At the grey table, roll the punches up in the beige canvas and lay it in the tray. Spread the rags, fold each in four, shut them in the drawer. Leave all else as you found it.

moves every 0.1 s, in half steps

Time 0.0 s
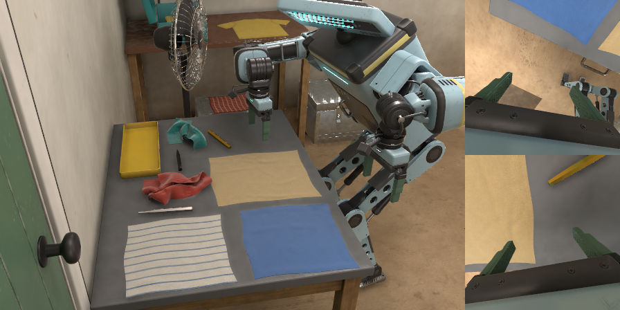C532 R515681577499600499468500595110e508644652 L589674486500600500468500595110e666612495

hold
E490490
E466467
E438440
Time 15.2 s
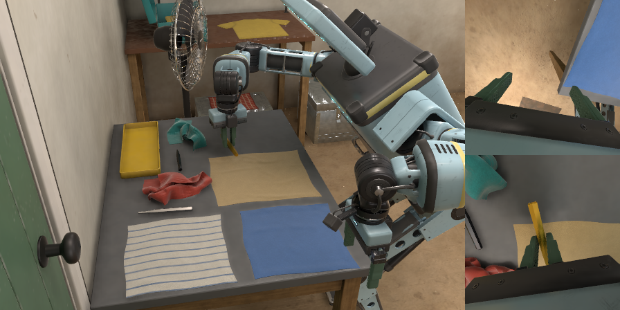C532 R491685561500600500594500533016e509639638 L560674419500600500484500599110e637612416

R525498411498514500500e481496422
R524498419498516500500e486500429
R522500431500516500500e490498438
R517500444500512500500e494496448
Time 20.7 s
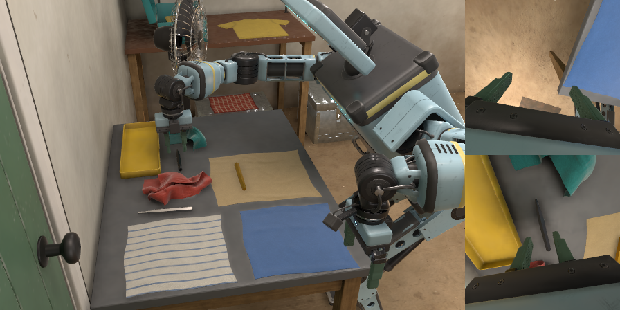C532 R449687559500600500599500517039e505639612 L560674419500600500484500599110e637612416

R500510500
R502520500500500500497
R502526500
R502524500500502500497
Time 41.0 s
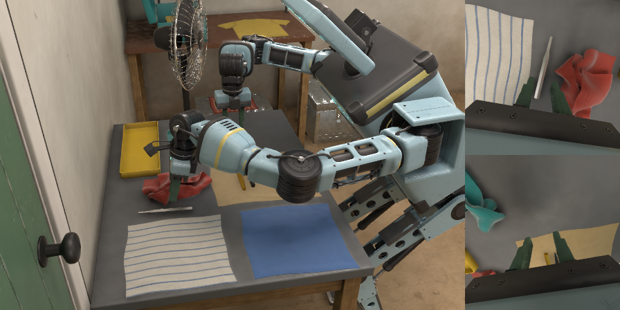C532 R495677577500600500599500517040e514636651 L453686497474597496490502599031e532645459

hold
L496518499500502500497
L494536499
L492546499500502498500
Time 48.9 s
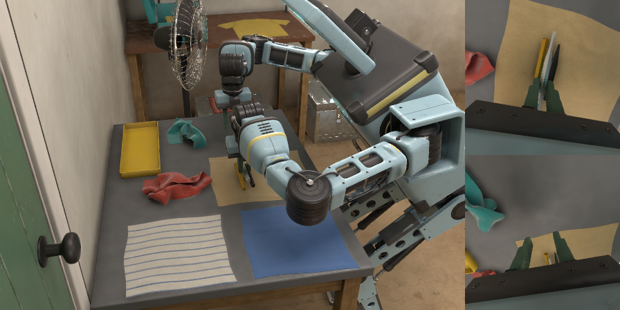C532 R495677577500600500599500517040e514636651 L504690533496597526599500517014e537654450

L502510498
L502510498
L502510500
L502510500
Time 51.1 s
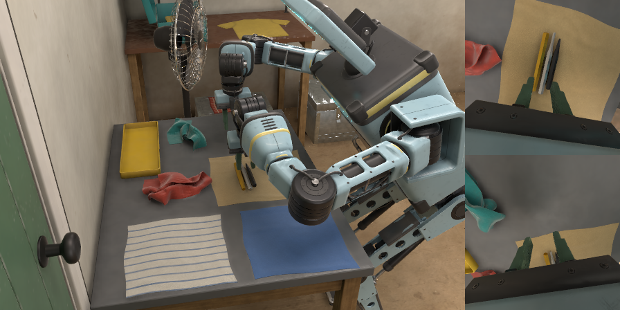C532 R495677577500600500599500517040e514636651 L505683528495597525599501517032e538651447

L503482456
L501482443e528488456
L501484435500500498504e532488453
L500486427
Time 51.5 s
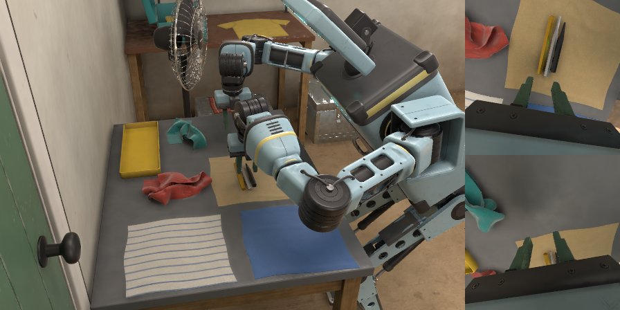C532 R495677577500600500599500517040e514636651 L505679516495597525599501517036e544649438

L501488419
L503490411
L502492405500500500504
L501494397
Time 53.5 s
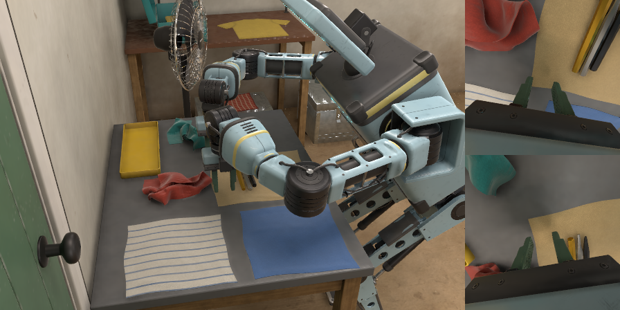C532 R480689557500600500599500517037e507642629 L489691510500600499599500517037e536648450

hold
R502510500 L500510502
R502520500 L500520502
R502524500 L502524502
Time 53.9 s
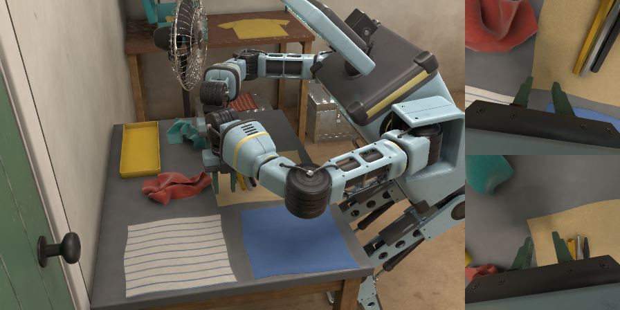C532 R481691557500600500599500517037e507643629 L489692510500600500599500517037e536649450

R502522500 L502522502
R502524500 L502522502
R502522500 L500522502502500500500
R502514500 L500514502
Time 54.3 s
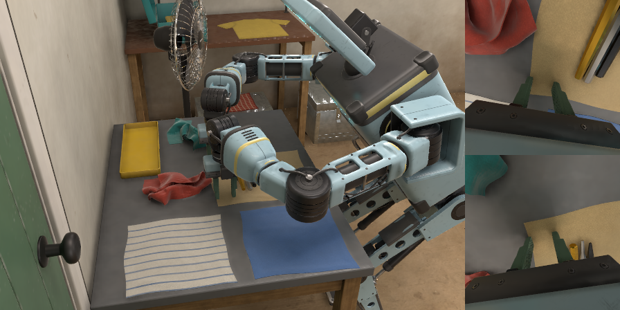C532 R481696557500600500599500517037e507646630 L489698510500600500599500517037e536652450

hold
hold
hold
L500502500
R500504500 L500504500
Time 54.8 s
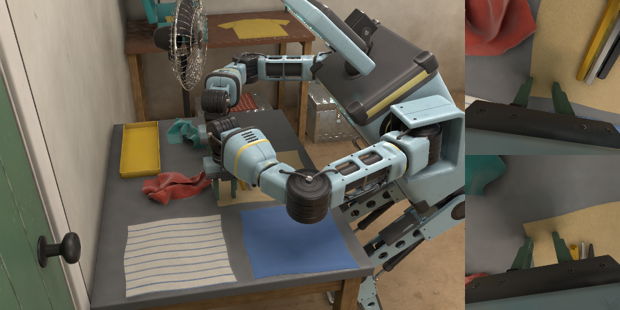C532 R481697557500600500599500517037e507646630 L489698511500600500599500517037e537652450

R500506500 L500506500
R500508500 L500508500
R502508500500500498496 L500508500500500500496
L502508500
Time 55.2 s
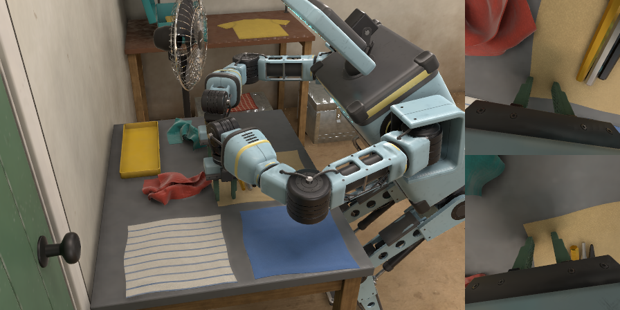C532 R481698557500600500599500516033e507646630 L489699511500600501599500517033e537653450

R504508501500500498495 L504508501500500498495
R506508501 L504508501500500498495
R506508501500500498495 L504508501500500500495
R506508501 L506508501500500500495
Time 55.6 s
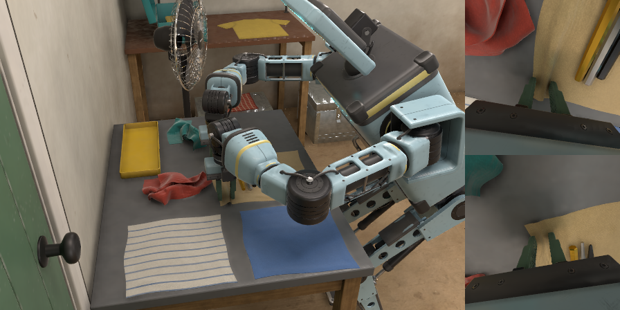C532 R482698557500600500599501516023e507646630 L490699511499600501599500517023e537653450

R506508501500500498495 L506508499498500498495
R506508501 L504508499498500498495
R506508501502500498495 L504508501500500500495
R506508501 L506506501500500500496
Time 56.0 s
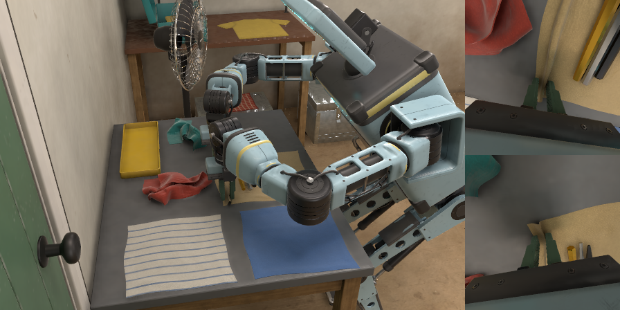C532 R483698557499600500599501516014e507646630 L491699511499600501599501517014e537653450

R506508501500498498496 L506508501500500498495
R506506503 L504508501500500498496
R506508503500500498497 L504508499500500498497
R506508501 L506506499
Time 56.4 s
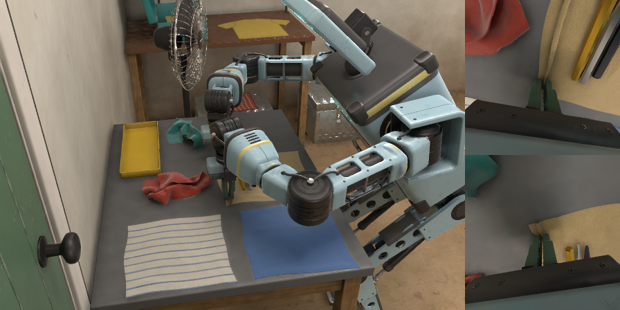C532 R484698557500600499599500517005e507646631 L492699511500600501599500517007e537653449

R506508501502500498497 L506508499498500500497
R506508501
R506508501 L504506499
L504508499500500498500
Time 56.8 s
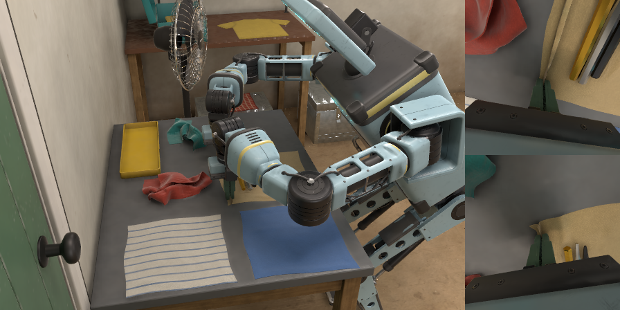C532 R484698557500600500599500517002e507646631 L492699511499600500599501516002e537653449

L502508498500500498497
R502506502500500498504
hold
L502506498498500498504
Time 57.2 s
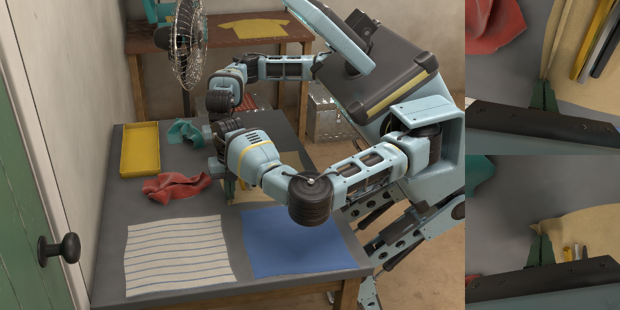C532 R485698557500600500599500517002e507646631 L492699511500600501599500517002e537653449

hold
hold
L500506498500500500500
hold
hold
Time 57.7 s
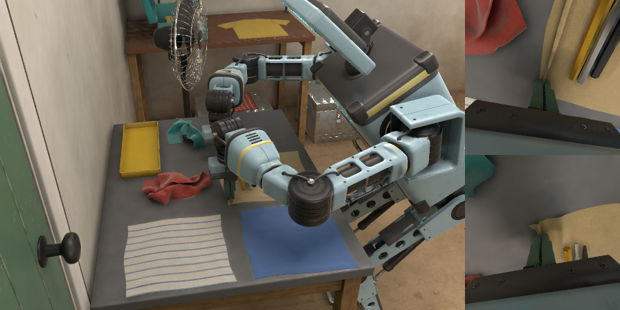C532 R485698557500600500599500517002e507646631 L492699511500600501599500517002e537653449

R502500502500500502500 L502500498498500502500
R504492503499500506500 L504492499497500506500
R506486503501500508500 L506486499497500508500
R508482503501500508500 L506482499499500506500
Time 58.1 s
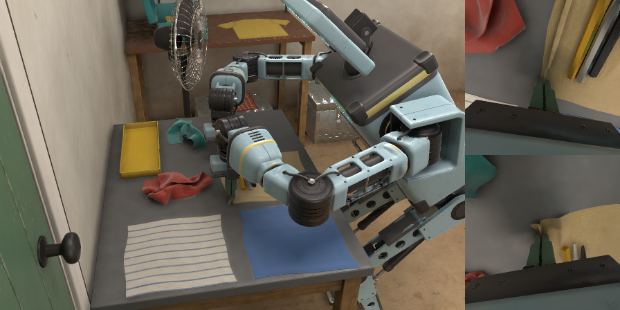C532 R485697558497600499599503517002e507646633 L493698511497600500599503516002e538653448

R508482501499500508500 L508482501499500506500
R508482501499500508500 L510482502497500508500
R512482502498500510500 L512480502496500512500
R516480503498500514500 L514478502498500514500
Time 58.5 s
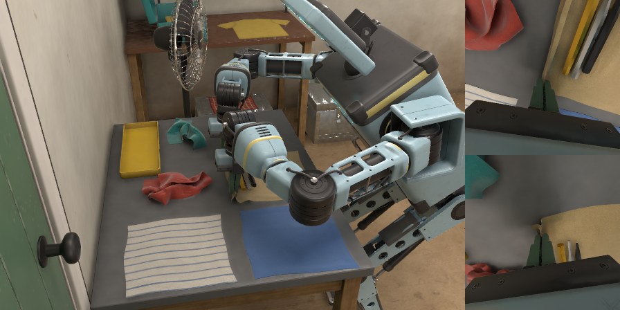C532 R487692558489599498598511517002e508643635 L495693512490599498598511516002e538651447

R518478503498500514500 L516478503498500514500
R520478503498500514500 L518478503498500514500
R522480504497500516500 L522482504497500516500
R521484506499500516500 L524484504497500516500
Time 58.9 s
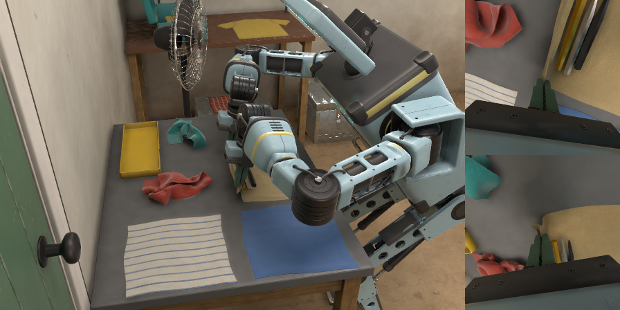C532 R492687559478597496596522516002e509641638 L499689512478598496596522516002e540649444

R521488506499500516500 L522488504497500516500
R522490504497500518500 L522490504497500518500
R524492504497500520500 L524492504497500520500
R526494504497500520500 L524492504497500520500
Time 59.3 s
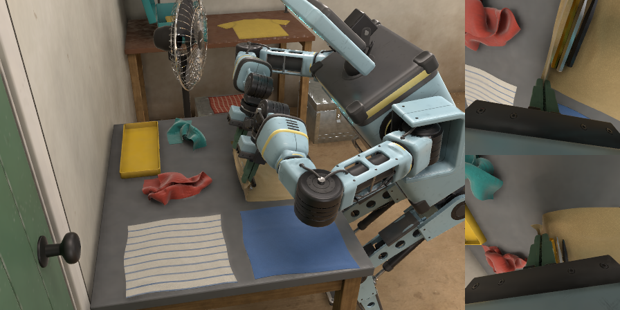C532 R497685560465593494592536516002e510639640 L505686513465594494592535515002e541648442

R526496504497500518500 L524496504497500518500e503490494
R524496504497500516500 L524498504497500518500e500480498
R514498502498500510500 L516498503498500512500e500484500
R504500501499500504500
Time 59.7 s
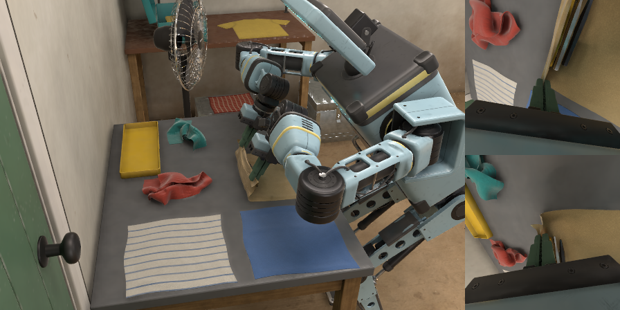C532 R501684560454588492587547515002e510639640 L509685514454588492587547515002e541645442

hold
hold
hold
R510500504 L510500502
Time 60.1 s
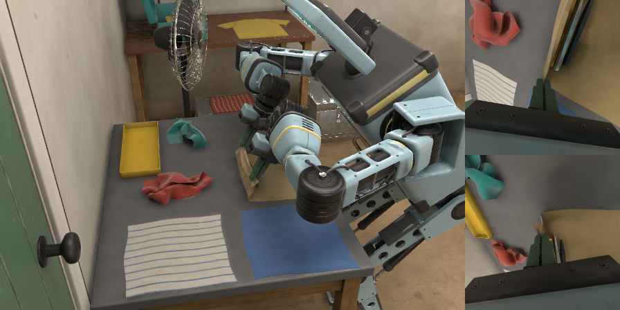C532 R501684560454588492587547515002e510639640 L509686514454588492587547515002e541645442

R519502505 L518502503
R522504504 L522502504e497494504
R522504504 L520504503e497486504
R520504503502500500500 L520504503e497482504
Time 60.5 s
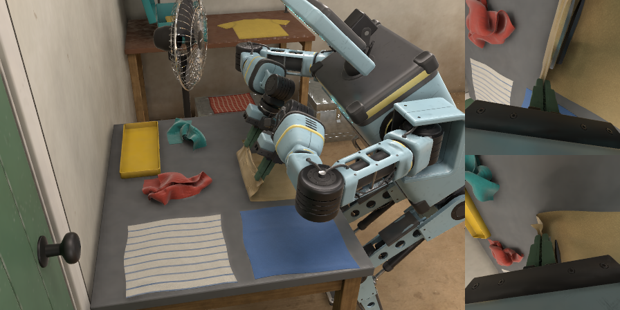C532 R506685561454588492587547515002e510640640 L514686515454588492587547515002e541644442

R520504503e501494496 L518504503e497484504
R518508503 L518508503498500500500e497494504
R518510503500500498500 L518510503
R517514505 L518514503500500498500
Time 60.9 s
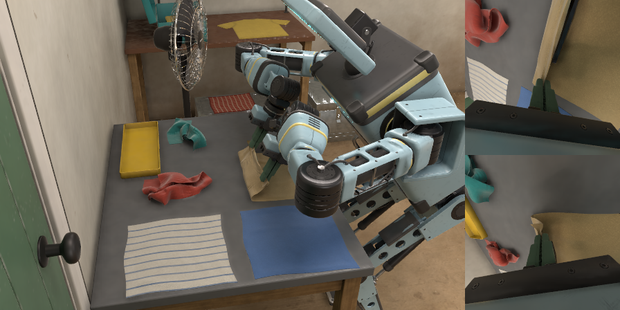C532 R510687562454589493587546515002e509639639 L518688515454588492587547514002e540642443

R516514503 L514514502
R514516502500500498500 L514518502
R512518502 L514518502500500498500
R510518502 L512518502
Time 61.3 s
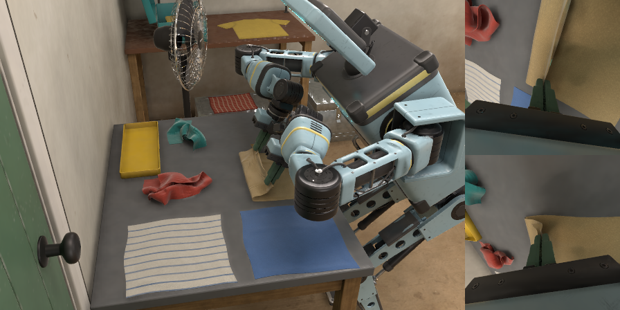C532 R513690562455589493588545515002e509642638 L520691516455589492588546514002e540645443

R510518502500500498500 L508518501500500498500
R510518502 L508518501500500498500
R508516501500500498500 L506518501
R504510501 L504510501500500498500
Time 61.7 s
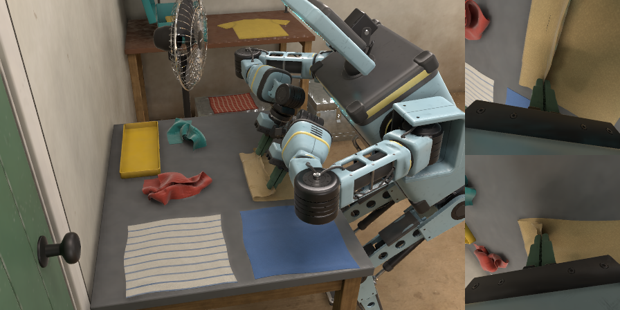C532 R515694563456590493588544515002e509644638 L522695516456590492588544515002e540648444

hold
L500500500
hold
L500500500500500500515
hold
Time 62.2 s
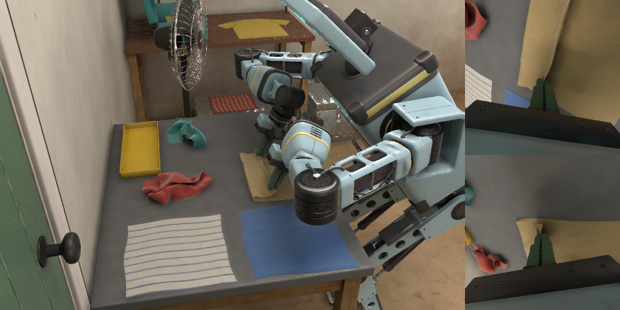C532 R515695563457590493588544515002e509645638 L523696516457590493589544515002e540648443

hold
hold
hold
hold
L504488499502500498500
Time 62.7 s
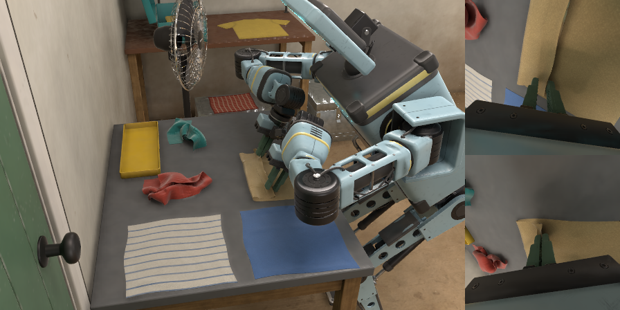C532 R515694563456590493588544515002e509645638 L523695516457590493589543515017e540648443

L509474497505502497503
L507470495507502497500
L506472491507502495503
L504474488507504495500
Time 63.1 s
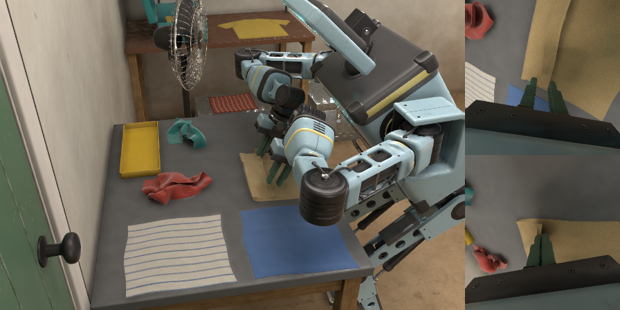C532 R515694563456590493588544515002e509645638 L524689515460592498590540515022e542645440

L504476487507504495500
L501480480508502491500
L498482473506500487504
L496484463507500485500
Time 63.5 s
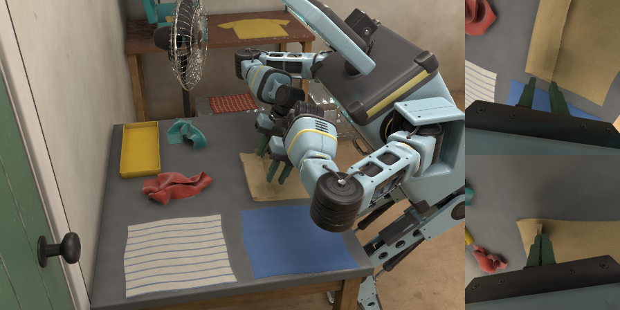C532 R515694563456590493588544515002e509645638 L524685510467594503593532516026e548643433

L496484453509502485500e551490450
L494484440509502485500
L491484432509500485505
L488490425507500485500
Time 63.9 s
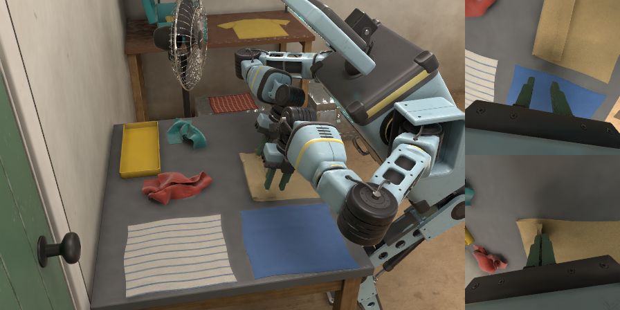C532 R515694563456590493588544515002e509645638 L523681498476597509596522517031e561642422

L486490416507502485500
L485490410509502485500
L487494411508502487500
L491498444503500492500
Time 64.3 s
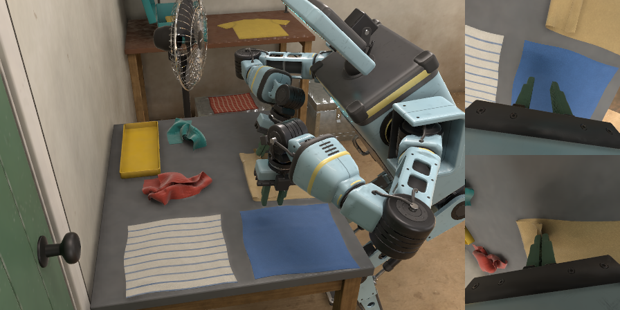C532 R515694563456590493588544515002e509645638 L519679477488598516598510517031e575643413

L497498481
hold
L500500502
hold
hold
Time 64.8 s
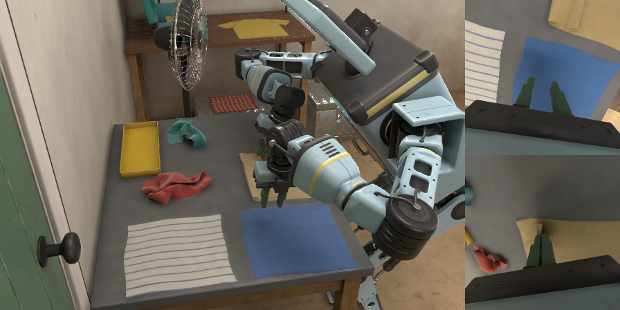C532 R515694563456590493588544515002e509645638 L519679477488598515598509517031e576643413

R500500500500500498515
hold
hold
hold
R500500500500502500500
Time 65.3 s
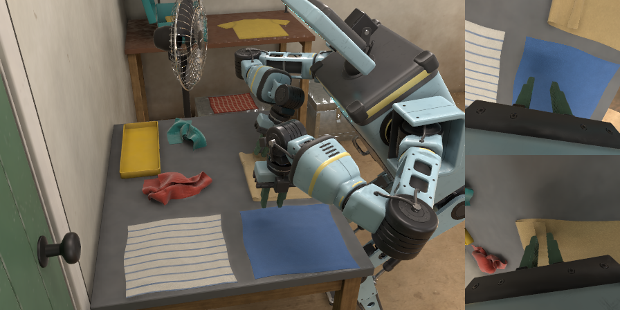C532 R515694563457590493589543515017e509645638 L519679477488598515598509517031e576643413

hold
hold
hold
R502488500500500498503
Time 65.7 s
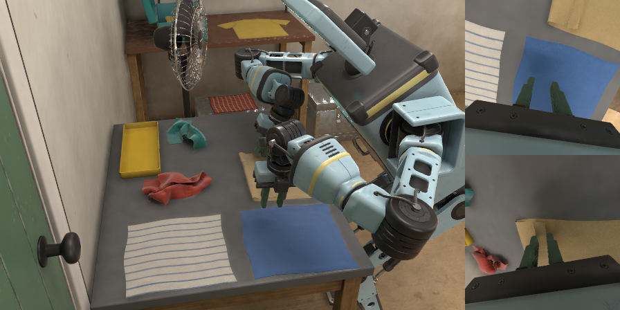C532 R515694563457590493589543514017e509645638 L519679477488598515598509517031e576643413

R502476498501498496507
R503472496499498494500
R503476496499500494504
R501480496501500494500
